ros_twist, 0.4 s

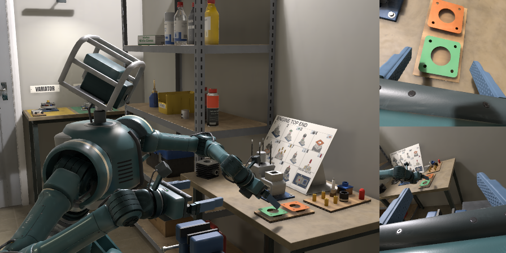R 402 -283 266, 63 77 -7, 77 -63 -9, 110. L 544 249 66, 57 44 -70, 61 -79 0, 100. Base. Camera 583 -1253 612, -20 96 -18, 98 21 -1

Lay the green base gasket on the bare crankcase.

right_twist: {linear: {x: 0.000, y: 0.000, z: 0.000}, angular: {x: 0.00, y: 0.00, z: 0.00}}
right_gripper: {position: 0.110}
left_twist: {linear: {x: 0.032, y: 0.024, z: -0.067}, angular: {x: 0.00, y: 0.00, z: 0.00}}
left_gripper: {position: 0.091}
cmd_vel: {linear: {x: 0.000, y: 0.000}, angular: {z: 0.000}}
